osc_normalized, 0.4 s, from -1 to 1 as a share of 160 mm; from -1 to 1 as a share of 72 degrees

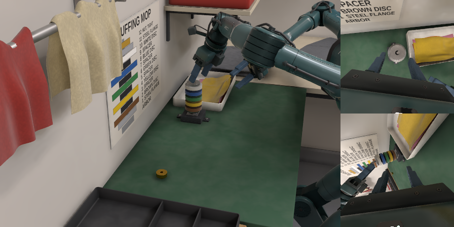R 448 -122 113, 59 66 -46, -31 -35 -89, 50. L 553 11 167, 41 -15 -90, -34 -94 0, 62. Base. Camera 229 1330 700, 28 -85 -44, -95 -30 -1

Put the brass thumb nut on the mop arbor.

[0.000, 0.000, 0.000, 0.000, 0.000, 0.000, 0.08, -0.092, 0.139, 0.037, -0.009, 0.029, 0.088, -0.02, 0.000, 0.000, 0.000]
